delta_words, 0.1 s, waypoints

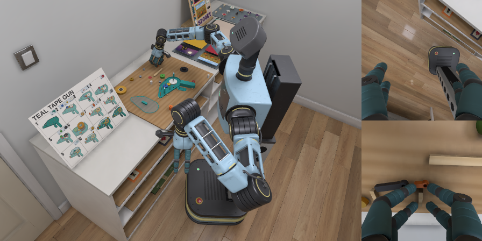R -113 1031 1428, -20 97 11, -49 0 -87, 17, tips 18 -16 131, 19 17 131, -19 15 131, -19 -15 131. L 46 767 518, 0 100 0, 2 0 100, 112, tips 19 66 131, 19 -66 131, -19 -66 131, -19 66 131. Base. Camera 1064, 4 75 66, 100 -6 0

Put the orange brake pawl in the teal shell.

R right 0 close 4t500502500i500499500m500498500r500502500 L right 0 B500500500
